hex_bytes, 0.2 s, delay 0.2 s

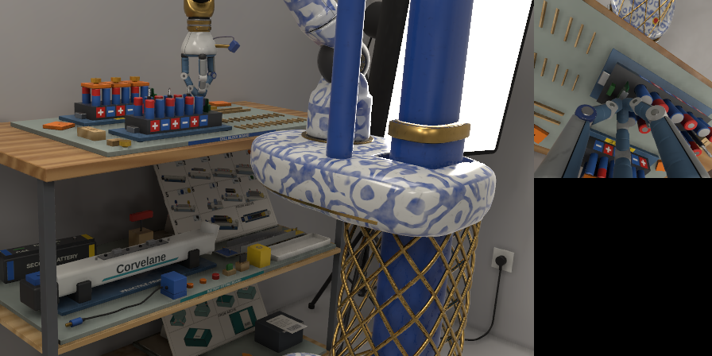R -158 219 1719, 3 100 -1, -68 2 -73, 0, tips 0 -8 147, 6 2 147, -5 2 147. Base. Camera 1186, 1 24 97, 100 -5 0

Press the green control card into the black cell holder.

8007F670D800800800F398007E481683181C82F7D581D823800800800
